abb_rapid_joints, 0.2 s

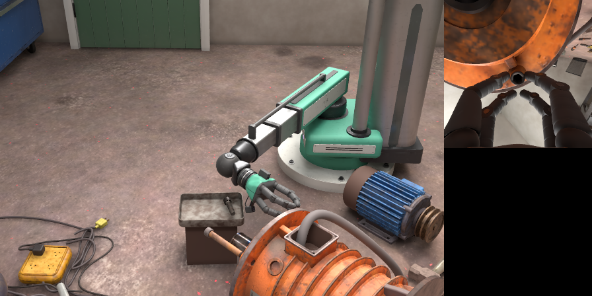R joints -58 108 108 82 -79 163, 239 758 309, -73 67 -13, -62 -72 -31, 23, tips 19 -21 147, 18 18 147, -18 10 147, -18 -10 147. Torso joints 11. Camera 349 1907 1184, 6 -86 -51, -100 -6 -1
MoveAbsJ [-58.2,108.4,108.4,82.3,-79.0,163.2], vmax, fine, tool0;
g_MoveTo 23.1;
Set_thumb [18.8,-20.8,146.6];
Set_index [18.4,18.3,147.3];
Set_middle [-18.4,10.4,146.6];
Set_ring [-18.4,-10.2,146.8];
Set_torso [11.0];

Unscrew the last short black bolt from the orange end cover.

MoveAbsJ [-58.2,108.4,108.4,81.9,-79.1,163.2], vmax, fine, tool0;
g_MoveTo 16.6;
Set_thumb [18.8,-17.8,145.6];
Set_index [18.4,13.3,145.3];
Set_middle [-18.4,7.4,144.6];
Set_ring [-18.4,-6.2,144.8];
Set_torso [13.7];
